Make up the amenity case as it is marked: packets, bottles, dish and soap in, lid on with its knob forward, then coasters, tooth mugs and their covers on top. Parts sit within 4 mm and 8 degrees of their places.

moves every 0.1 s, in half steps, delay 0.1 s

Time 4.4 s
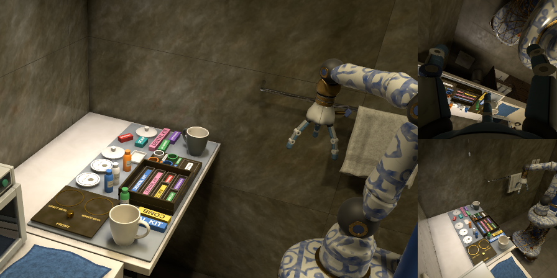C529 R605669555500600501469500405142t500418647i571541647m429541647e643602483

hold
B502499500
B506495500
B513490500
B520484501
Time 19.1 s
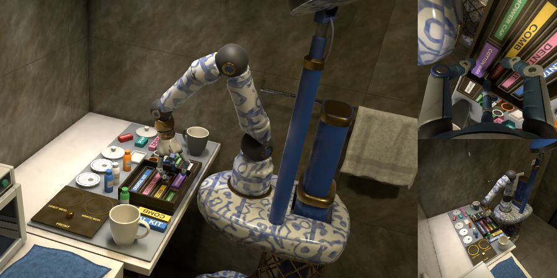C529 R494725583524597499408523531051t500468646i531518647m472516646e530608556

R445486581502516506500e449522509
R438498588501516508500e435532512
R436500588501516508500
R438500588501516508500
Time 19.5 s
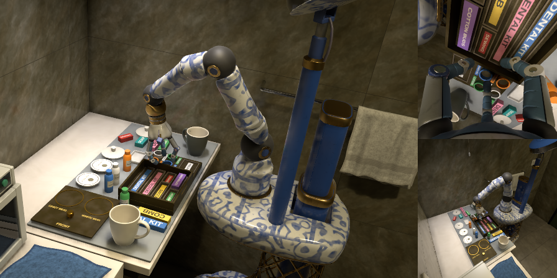C529 R482721600520598496411519542054t500465646i531518646m470517646e522611559

R438500588503518508500
R438498586503518510500
R438498588503516510500
R438500590503516508500
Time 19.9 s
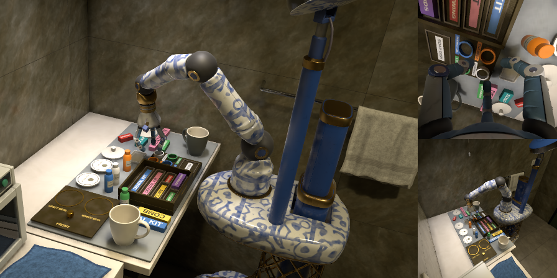C529 R469721619514599496416514553054t500465646i531518646m470517646e509619567

R436500588503518508500
R436500586503518510500e458550553
R438500586503516510500e462554556
R438500586503516508500
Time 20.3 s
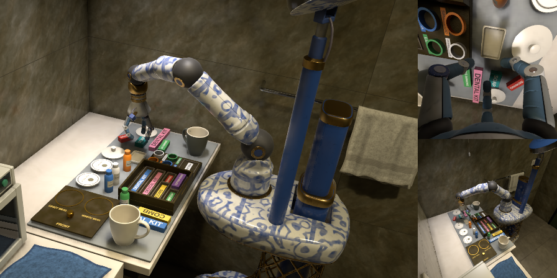C529 R456721638508600496423509564054t500465646i531518646m470517646e499629579

R438500588505518508500
R436506588505518510500
R438514584505516510500
R452536567503512508500
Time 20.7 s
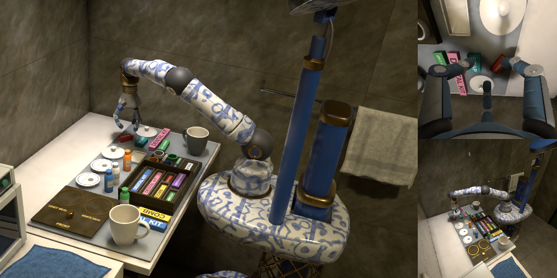C529 R443721657503600498432503573054t500465646i531518646m470517646e493643595

R465556546502510506500
R480548523502506504500
R492530507
R498516500
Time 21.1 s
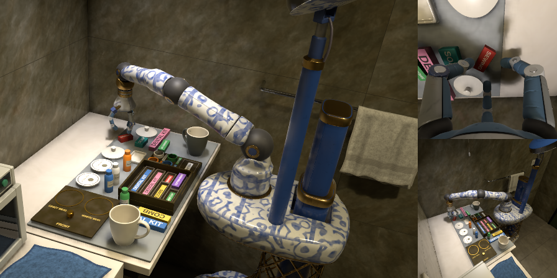C529 R437730666500600499436501577054t500465646i531518646m470517646e491658607

R500510500
R500506500
hold
hold
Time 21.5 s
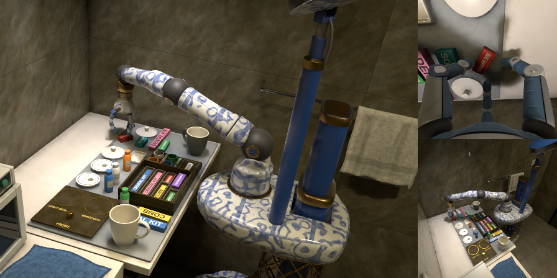C529 R436733666500600500436500577054t500465646i531518646m470517646e491658607

hold
R500512498
R500526496502498500500t500502500i498499500m502499500
R500530498m503499500
R502524500t500505499i493496499m507496498
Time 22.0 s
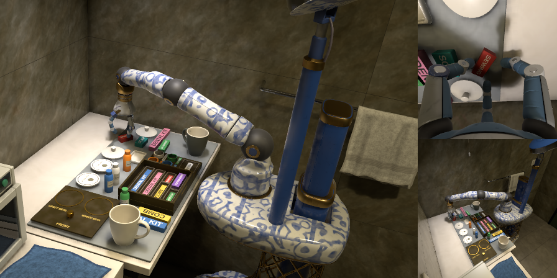C529 R436735665500600500436500576054t500465646i530517646m470517646e490659606

R502514500t500500501i500500501m501500500
Rt500500501i500500501
Rm497502501
Rt500503500i498499500m501499501
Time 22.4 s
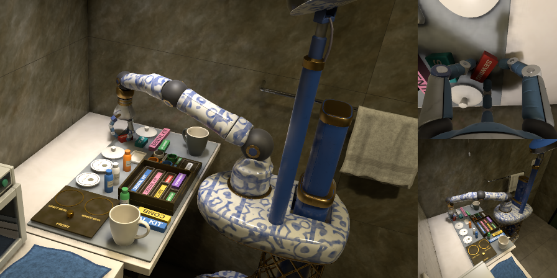C529 R437739665500600500435499576048t500467647i528516647m473515646e490660606

Rt500509500i493496500m507496501
Rt500505500i497498500m503498500
Rt500505498i493496498m506497498
Rt500507497i491494496m508495496
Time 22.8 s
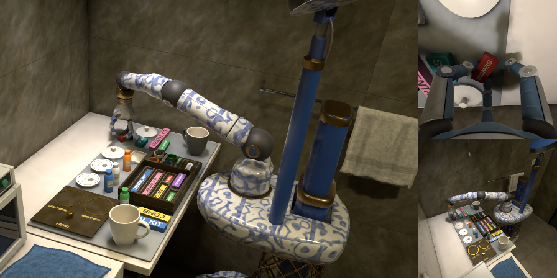C529 R437739665500600500435499576040t500472647i524514647m476514647e490660606

Rt500509496i490493495m510494495
Ri494495497m506494497
Rt500511497i497495499m503494499
Ri499494500m500493500
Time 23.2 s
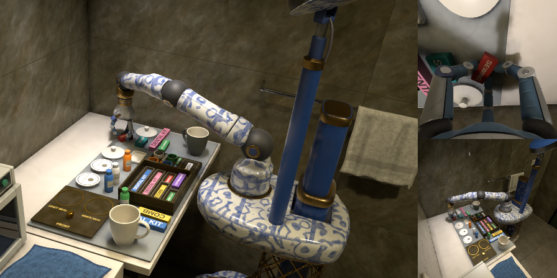C529 R436739665500600500435499576030t500473646i517513644m483513644e490660606

Rt500510497
Ri499493499m500492499
R500496500i495494497m505495497
R500476500
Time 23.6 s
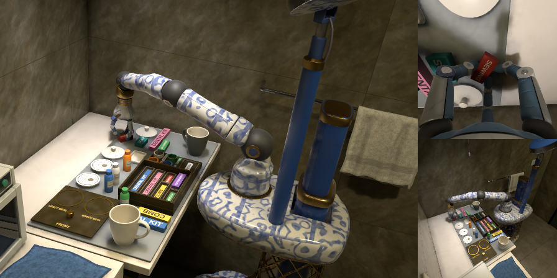C529 R436739665500600500435499576030t500473647i517512645m482512645e490660606

R502454496
R513432481500496500500e504454472
R524424463500492498500
R540434440500488494500
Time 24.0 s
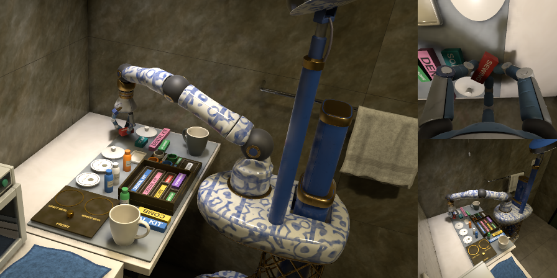C529 R438728663499600501434499575027t500474647i514512644m485513644e491654603

R553456423501484492500i499495499m501494499
R558476414501482492500
R560488412501482492500
R560494412501482490500
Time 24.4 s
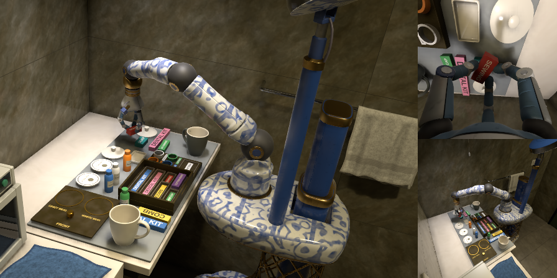C529 R449720646503600502426501567027t500474647i514512644m485513644e495637587

R562496412501482490500
R562498412501482490500e540452432
R562498412501482492500e544456435
R560498410501480492500
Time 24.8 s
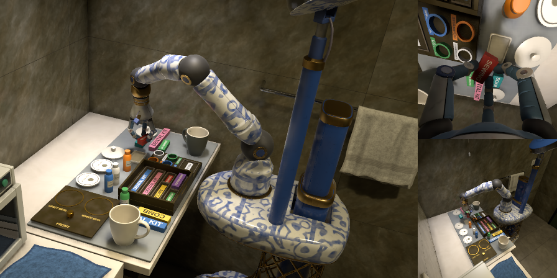C529 R462719628508600503417505556027t500474647i514512644m485513644e504624571

R560498412501480490500i499494498m501493498
R560496412503482490500
R562496412503482492500
R562498410503482492500i498495499m502495499
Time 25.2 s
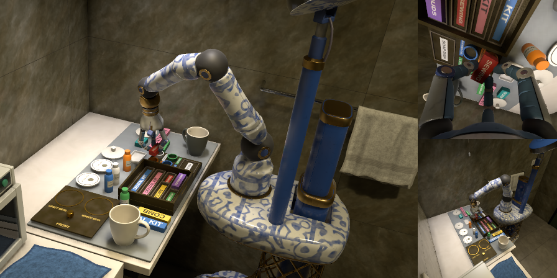C529 R475719609512599506411508545027t500473647i514512643m485512644e516614560

R560500414503482492500
R551516425503484492500
R540532442500488494500
R522532467500494496500
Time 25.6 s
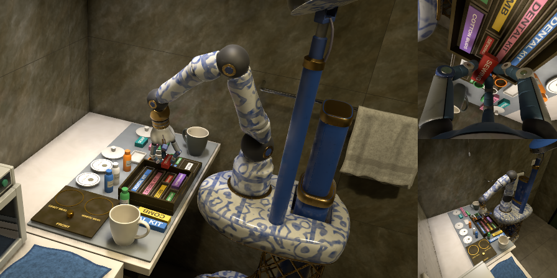C529 R486721591516598510406511533027t500474647i514513644m485513644e530608554

R509524489500498498500
R500516498
R498510502
hold
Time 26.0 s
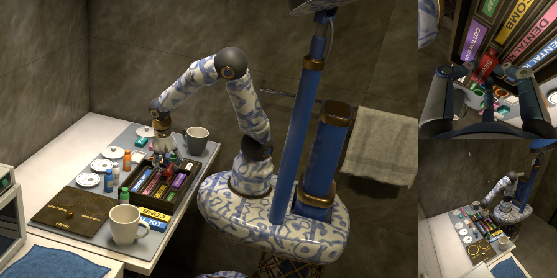C529 R488726589517598511406513531027t500474647i514513644m485513644e529609552

hold
R500500498
hold
R500500500
hold
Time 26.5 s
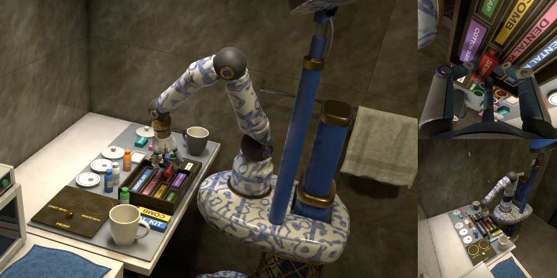C529 R488726589517598511406513531027t500474647i514513644m485513644e529609552

hold
R500508500
R500518502498498500500
R500520502
R500518502e483512491
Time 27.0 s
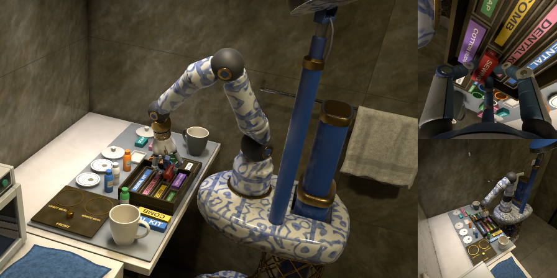C529 R488729589517598510406513531027t500474647i514513644m485513644e527610552

R498514498
R496510496
R496508496
R496506498
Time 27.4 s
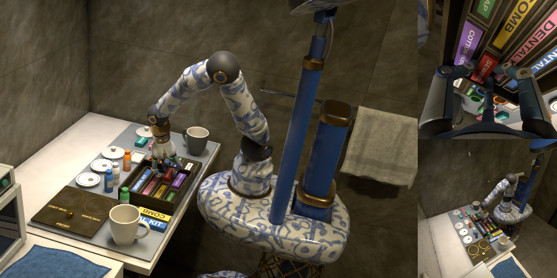C529 R487732588517598510406513530027t500474647i514513644m485513644e524612550

hold
R500500500
hold
R500500500
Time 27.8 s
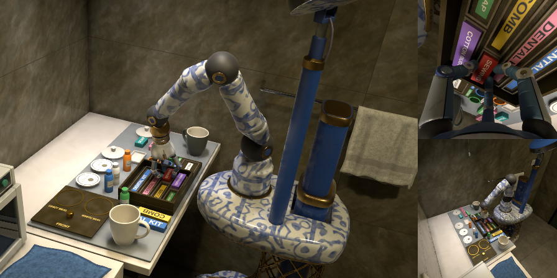C529 R487732588517598510406513530027t500474647i514512644m485513644e523612550

Rt500507498i499496499m502496499
Rt500502499i500499499m501499499
Rt500499500i501500500m499500500
Rt500499500i501501500m499501500
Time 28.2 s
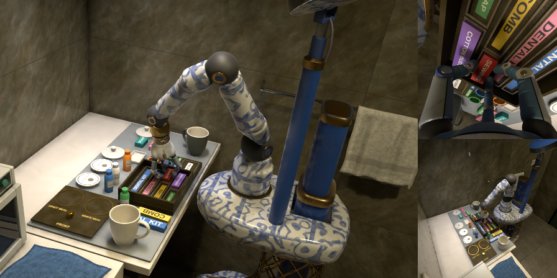C529 R487732588517598510406513530028t500472647i514513644m485513644e523612550

Rt500499499i502501500m498501500
Rt500498499i503501500m497501500
Rt500495500i508503501m493503501
Ri510503502m491502502
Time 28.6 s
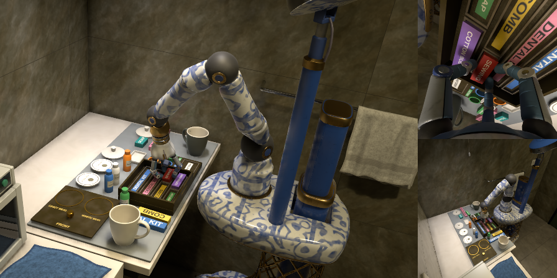C529 R487732588517598510406513530033t500470646i516514644m483514644e523612550

Rt500498500i509502502m492502502
Ri506501502m494501501
Ri504500501
Ri504500501m498500500
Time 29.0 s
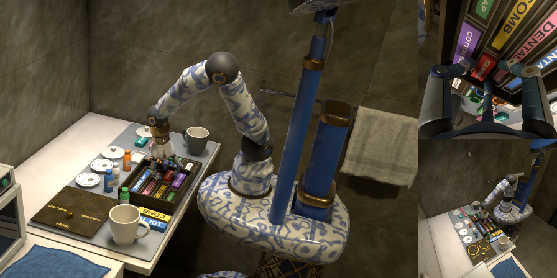C529 R487732588517598510406513530046t500467647i525516646m474516646e523612550

Ri504500501
Ri504501501m499500500
Ri505501501
R500498500
R500486500
R498468496500502500500i504501501
R491450481498506500500i499500500
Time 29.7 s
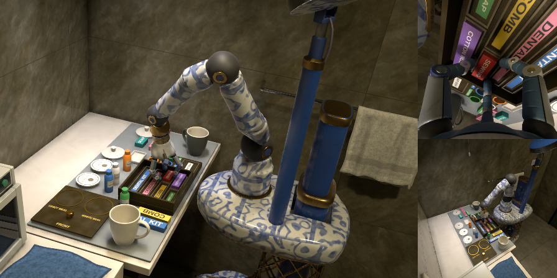C529 R487731588517598510406513531050t500467646i530516647m472517646e524612550

R482440461498510502500t500498500i500501500m498501500
R470452434498516506500
R461468415497524508500
R456478405495526508500
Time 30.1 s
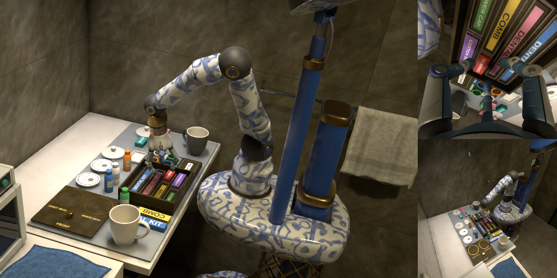C529 R483720580515599507408511538053t500466646i530517647m471517646e533608551

R456480403495526510500e510506469
R458480405495526510500e510508465
R458480403497526510500e506510464
R456486403497526510500e502514462
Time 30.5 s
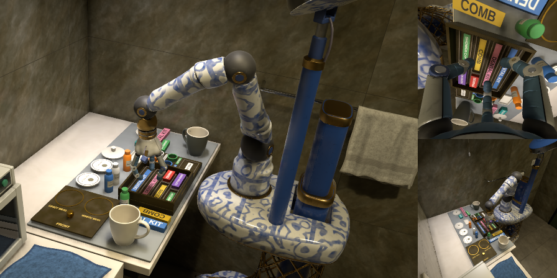C529 R474715559509600503416506555054t500465646i530517647m470518646e535609544

R456498405497526512500e497520456
R460524411497524510500e487528449
R465548422497522510500e479536447
R477570450498514506500
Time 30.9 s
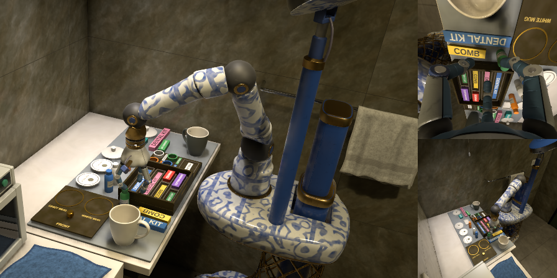C529 R464715539503600501428501569054t500465646i530517647m470518646e534614534

R489580477500506504500
R496562494
R500536500
R502516502
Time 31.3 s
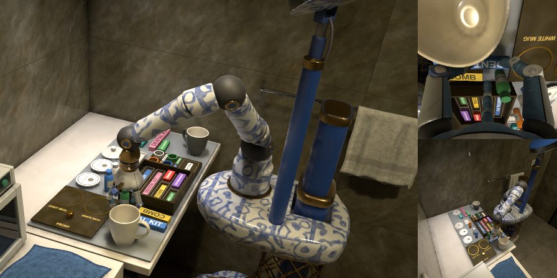C529 R461730531500600501433499574054t500465646i530517647m470518646e528621526

R500510502
hold
R502502502
hold
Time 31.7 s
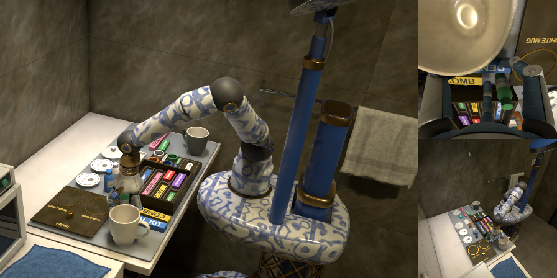C529 R461733531499600500433499574054t500465646i530517647m470518646e526622526

R500500500
hold
hold
R500514500498500500500
R502528498t500502500i498499500m501499500
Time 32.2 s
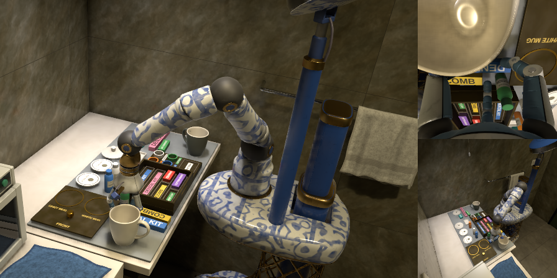C529 R461733531499600500433499574054t500465646i530517647m470518646e526622526

R502532498t500503499i495497498m504497499
R500526500t500502500i498499500m501499500
R500514502t500503499i496498499m503498499
Rt500500501i501501501m499501501
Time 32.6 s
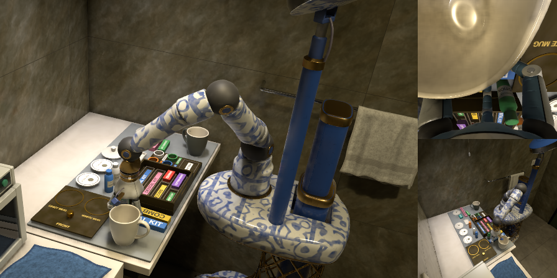C529 R461739531500600499433500574048t500468646i527516646m472516646e523624525

R500500500
Rt500501501i499499501m501500501
R500500500t500507500i493496500m507496500
Rt500509500m508495500
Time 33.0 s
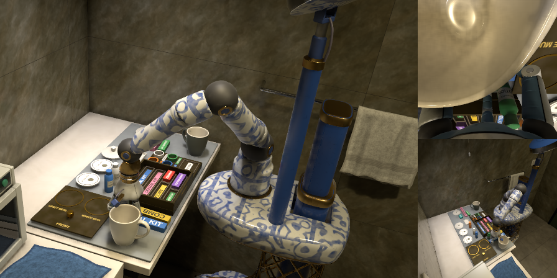C529 R461740531500600499433500574047t500469647i527515647m473516647e523625525

Rt500505498i495497498m505497498
Rt500506497i492496496m509495496
Rt500507496i490495495m512493494
Rt500506498i491497497
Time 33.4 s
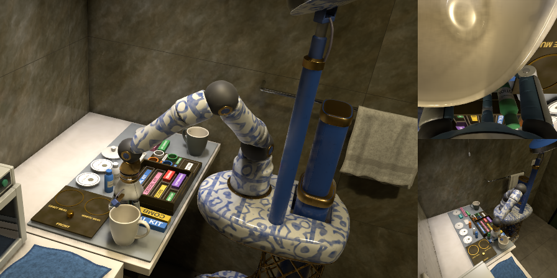C529 R461740531499600499433500574034t500475645i521511645m477514646e523625525

Rt500506498i492499498m512492495
Rt500505499i494502499m511493496
hold
Ri494503499m510492496
R500496500i493503499m511491495
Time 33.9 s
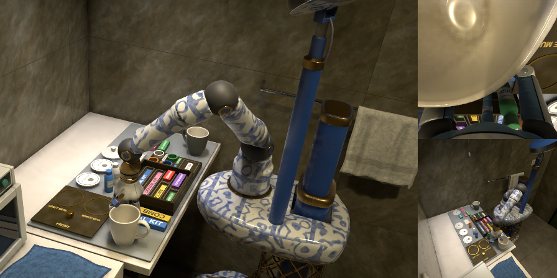C529 R461740531499600499433500574031t500478645i519509644m477514646e523625525

R500476500
R500450500
R500424500i494497497m512493495e535470514
R498406502e541466519
